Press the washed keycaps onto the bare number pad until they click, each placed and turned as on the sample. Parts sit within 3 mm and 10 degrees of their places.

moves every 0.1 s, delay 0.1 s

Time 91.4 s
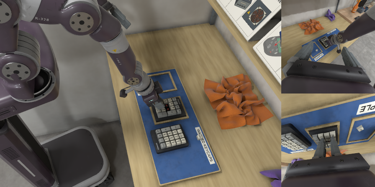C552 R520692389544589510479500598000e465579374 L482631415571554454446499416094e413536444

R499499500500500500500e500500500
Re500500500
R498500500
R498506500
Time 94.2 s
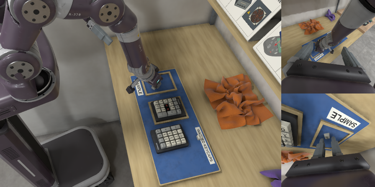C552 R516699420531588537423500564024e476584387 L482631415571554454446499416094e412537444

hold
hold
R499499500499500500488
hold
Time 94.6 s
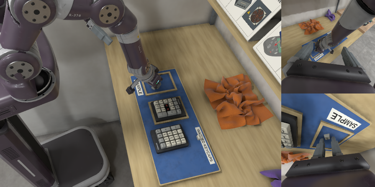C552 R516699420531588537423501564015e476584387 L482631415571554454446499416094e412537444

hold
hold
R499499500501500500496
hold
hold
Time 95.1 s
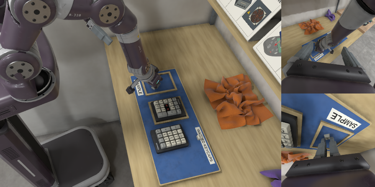C552 R516699420531588537423500564015e476584387 L482631415571554454446499416094e412537444

R503488491500506500500
R507477480499514500500
R513473465499522500500
R518476452500528500500
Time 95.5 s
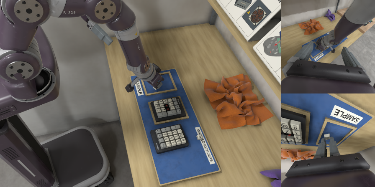C552 R520692411537588531436500577015e473578383 L482631415571554454446499416094e412537444

R521486445500531500500
R521498445499530500500e485509478 Le499500500
R516505456499524500500e488515483
R510506470499517500500e496511490 Le500500500
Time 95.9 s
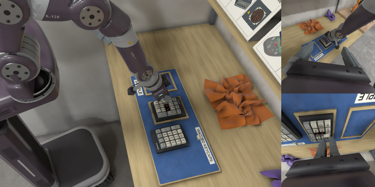C552 R529690389546588513475499597015e470579374 L482631415571554454446499416094e412537444

R505503483499510500500
R501500493
hold
hold
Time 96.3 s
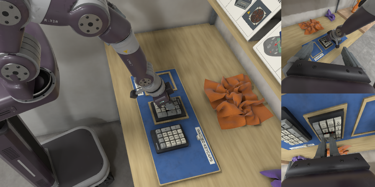C552 R530691386547588509480500598015e470580373 L482631415571554454446499416094e412537444

R498502500
R499506500
R499506500
R499504500
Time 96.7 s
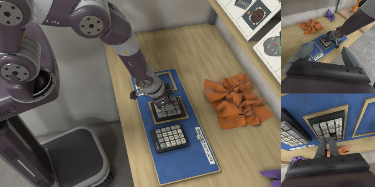C552 R530693386547588509480500598015e471582373 L482631415571554454446499416094e412537444

hold
R498500500500499499500
hold
R499499500500500500500
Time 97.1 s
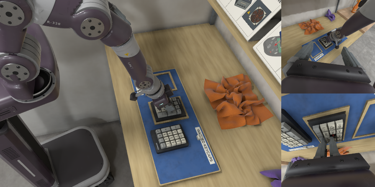C552 R530694386547588510480500598015e470583373 L482631415571554454446499416094e412537444

hold
hold
R499499500500500500515
R499499500500500500506
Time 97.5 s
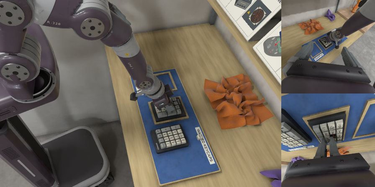C552 R530694386547588510480500598022e471583373 L482631415571554454446499416094e412537444

hold
hold
R500498499
R500496500
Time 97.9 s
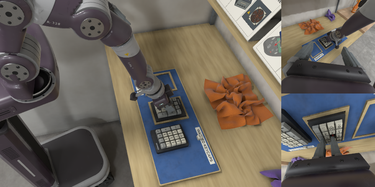C552 R530694386547588510480500598021e471582373 L482631415571554454446499416094e412537444

R500494501
R499495501
R499497501
hold
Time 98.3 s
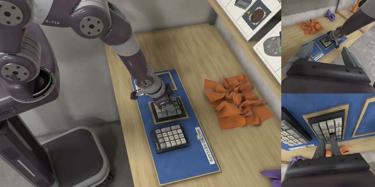C552 R530692386547588510480500598021e470581373 L482631415571554454446499416094e412537444

R499499500500500500479
hold
hold
hold
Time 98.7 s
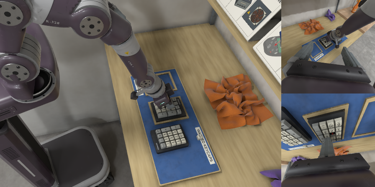C552 R530692386547588510480500598000e470581373 L482631415571554454446499416094e412537444

R499500500
R499505500
R499509500
R499506500
hold
